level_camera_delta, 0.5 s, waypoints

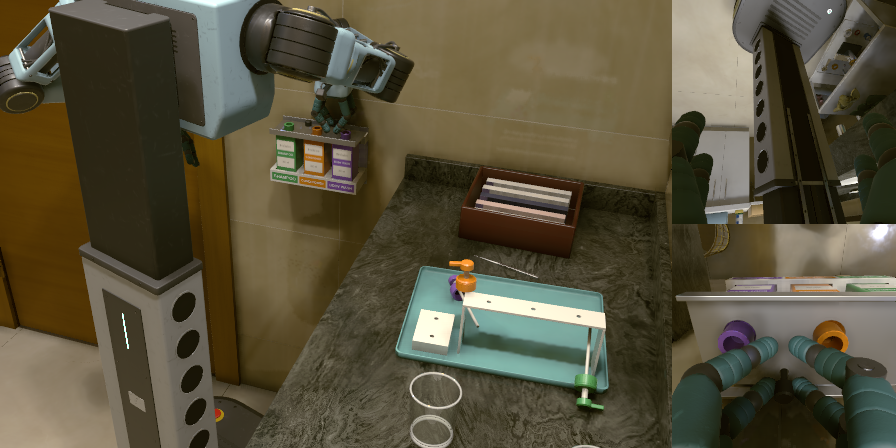R 3 699 1659, 3 100 8, -95 0 32, 7, tips 18 -12 131, 19 11 131, -19 13 132, -19 -13 132. L -369 720 1490, 7 82 -56, 99 -13 -7, 112, tips 19 66 131, 19 -66 131, -19 -66 131, -19 66 131. Base. Camera 1644, 1 51 86, 100 -1 0

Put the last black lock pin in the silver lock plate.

R499500498500500500499t500500500i500501500m500479490r500521490 L500500500500500500500 B500500500
